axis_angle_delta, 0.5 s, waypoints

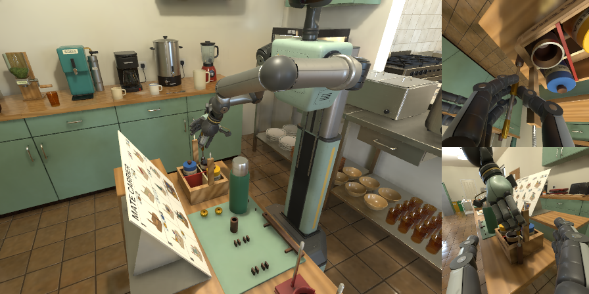R 448 -199 188, 50 87 -3, 87 -50 -1, 126, tips 0 -75 145, 23 74 147, 0 74 147, -23 74 147. L 508 -106 165, 23 -38 -90, 66 74 -13, 7, tips 0 11 145, 23 -3 145, 0 -13 148, -23 -3 145. Base. Camera 851 810 682, -38 -79 -48, -90 43 0

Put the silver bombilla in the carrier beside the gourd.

right position: 0.0 0.0 0.0
left position: 0.0 -0.1 -1.4; gripper: 0.0; thumb: 0.0 -0.7 -0.3; index: 0.0 0.0 0.0; middle: 0.0 1.2 -0.5; ring: 0.0 -0.1 0.0
base: 0.0 0.0 0.0
